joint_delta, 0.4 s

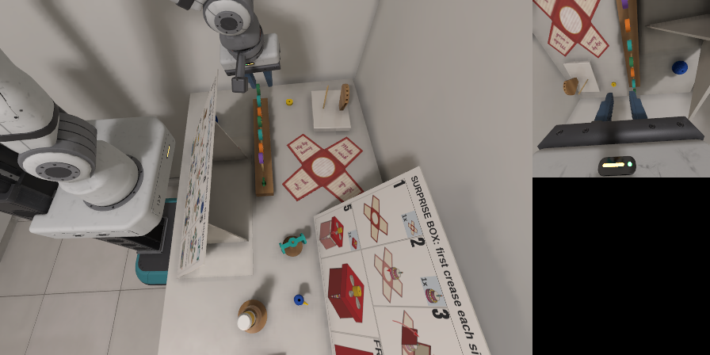R joints -16 7 122 23 41 91, 468 174 233, 12 31 -94, -99 6 -11, 28. Torso joints 485. Camera 504 -273 636, -6 44 -90, 100 -1 -7

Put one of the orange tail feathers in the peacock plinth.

R488562495266508654500
